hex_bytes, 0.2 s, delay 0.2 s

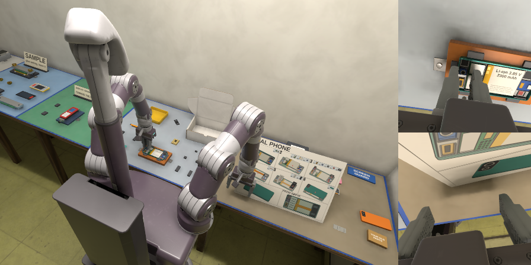R 260 942 672, 0 100 0, 92 0 -40, 94. L -212 960 943, 0 100 0, 92 0 -40, 19. Base. Camera 1008, 5 67 74, 100 -8 0

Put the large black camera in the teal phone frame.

80080080080080080000087FA917E18087FE7E3BA7800800800
